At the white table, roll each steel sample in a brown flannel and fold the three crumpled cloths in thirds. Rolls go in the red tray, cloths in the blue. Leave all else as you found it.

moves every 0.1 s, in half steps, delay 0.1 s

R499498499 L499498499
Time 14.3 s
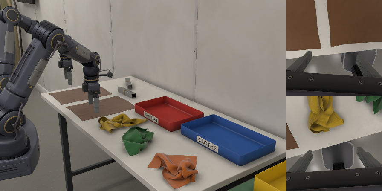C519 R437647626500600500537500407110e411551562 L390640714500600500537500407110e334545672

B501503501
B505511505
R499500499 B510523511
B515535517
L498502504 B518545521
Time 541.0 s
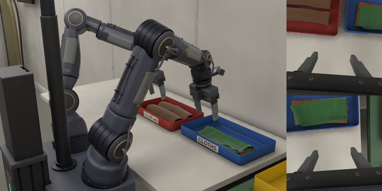C519 R556629555518598512555500417080e505543490 L511629616521597514555500417080e428544612

R431478469 L425478497
R431480469501500499500 L427482496
R431482469501500499500 L427484496
R427486467501500499500 L424486495
R429488469501500499500 L427488496
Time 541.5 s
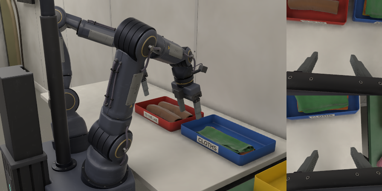C519 R539624547520597513555500417080e492541477 L492624615521597514555500417080e408541606

R457494481 L455494496
R485498493
hold
hold
hold
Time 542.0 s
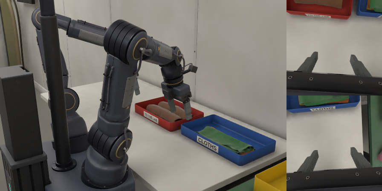C519 R531623544521597514555500417080e486541469 L484623615520597514555500417080e398541601

hold
hold
hold
hold
hold
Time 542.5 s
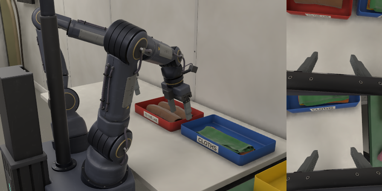C519 R531623544520597514555500417080e486541470 L484623615520597514555500417080e398541601

hold
hold
hold
hold
hold
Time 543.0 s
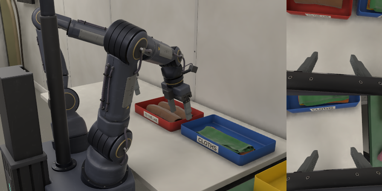C519 R531623544520597514555500417080e486541470 L484623615520597514555500417080e398541601

done
